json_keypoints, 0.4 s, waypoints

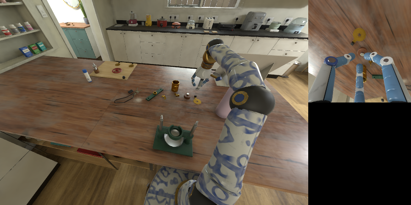R 629 -9 133, 12 2 -99, -41 91 -3, 26, tips 0 -21 147, 18 10 147, -18 10 147. Base. Head 11 46. Camera 20 166 556, 68 13 -72, 19 -98 0
{"arm": {"points": [614.7, -11.1, 252.2, 638.9, -29.8, 133.9, 620.0, 12.2, 132.4], "thumb": [0.0, -21.4, 147.0], "index": [18.4, 10.3, 146.8], "middle": [-17.9, 10.3, 147.0]}, "base": [0.0, 0.0, 0.000], "head": [0.192, 0.798]}

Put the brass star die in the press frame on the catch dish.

{"arm": {"points": [658.5, -26.8, 190.2, 665.3, -47.4, 70.0, 653.5, -3.1, 70.4], "index": [17.9, 10.3, 146.6], "middle": [-17.8, 10.3, 147.0]}, "base": [0.0, 0.1, 0.000]}
